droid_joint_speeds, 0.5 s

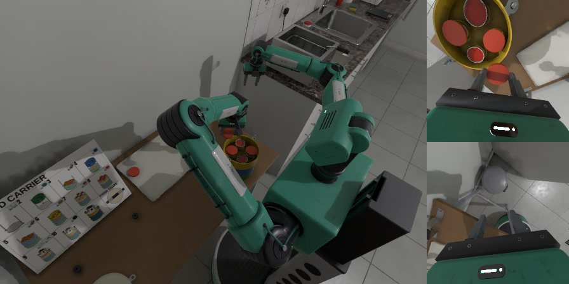R joints 101 66 -97 86 -86 93 -113, 607 -499 180, 1 0 -100, -73 -68 -1, 55. L joints 129 3 -116 106 -62 54 41, 460 -103 206, 11 -11 -99, 74 68 0, 51. Torso joints 577. Base. Camera 93 538 1034, 36 -52 -78, -76 -65 8

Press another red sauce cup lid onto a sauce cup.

[0.00, 0.00, 0.00, 0.00, 0.00, 0.00, 0.00, 0.50, 0.10, -0.18, 0.02, 0.24, -0.14, -0.24, 0.43, 0.72, 0.000, 0.000, 0.000, 0.000]
